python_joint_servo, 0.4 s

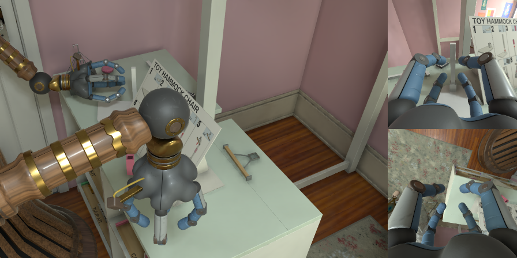R joints 72 52 -88 107 53 -102 -59, 600 -381 331, 0 0 -100, 0 100 0, 57, tips 0 -39 179, 38 0 178, 0 38 178, -38 0 178. L joints -25 -42 12 84 35 49 119, 373 387 142, 99 17 -1, 13 -70 70, 48, tips 0 34 178, 34 0 179, 0 -34 178, -34 0 179. Torso joints 614. Base. Camera 645 -913 1038, 1 76 -65, 100 3 5
right.servo_j([1.251, 0.904, -1.543, 1.867, 0.933, -1.773, -1.031])
right.gripper.move(0.057)
right.move_thumb(0.000, -0.039, 0.179)
right.move_index(0.038, 0.000, 0.178)
right.move_middle(0.000, 0.038, 0.178)
right.move_ring(-0.038, 0.000, 0.178)
left.servo_j([-0.435, -0.733, 0.213, 1.468, 0.605, 0.849, 2.082])
left.gripper.move(0.048)
left.move_thumb(0.000, 0.034, 0.178)
left.move_index(0.034, 0.000, 0.179)
left.move_middle(0.000, -0.034, 0.178)
left.move_ring(-0.034, 0.000, 0.179)
torso.move(0.614)
base.move(0.000, 0.000, 0.000)

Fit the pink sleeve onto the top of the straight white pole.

right.servo_j([1.249, 0.905, -1.543, 1.865, 0.933, -1.773, -1.031])
right.move_thumb(0.000, -0.038, 0.178)
left.servo_j([-0.429, -0.749, 0.199, 1.469, 0.601, 0.871, 2.085])
left.gripper.move(0.049)
left.move_middle(0.000, -0.033, 0.178)
left.move_ring(-0.034, 0.000, 0.178)
